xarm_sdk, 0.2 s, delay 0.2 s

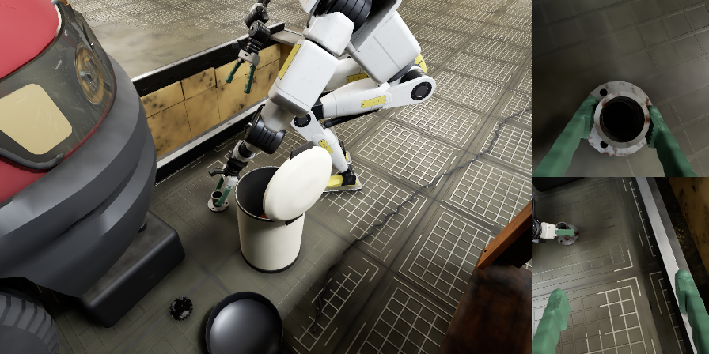R 481 -198 402, 44 37 -82, 64 -76 0, 124. L 589 190 48, 45 12 -88, 26 -97 0, 53. Camera 414 1101 1083, -4 -71 -71, -100 5 0
right.set_servo_cartesian([481.0, -198.2, 402.2, 180.0, -35.2, 40.1])
right.set_gripper_position(850)
left.set_servo_cartesian([588.9, 190.3, 47.9, -179.9, -27.9, 15.0])
left.set_gripper_position(361)

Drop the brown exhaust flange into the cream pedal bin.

right.set_servo_cartesian([481.1, -198.1, 402.2, 180.0, -35.2, 40.1])
left.set_servo_cartesian([588.8, 188.6, 47.9, -179.9, -27.9, 15.0])
left.set_gripper_position(297)
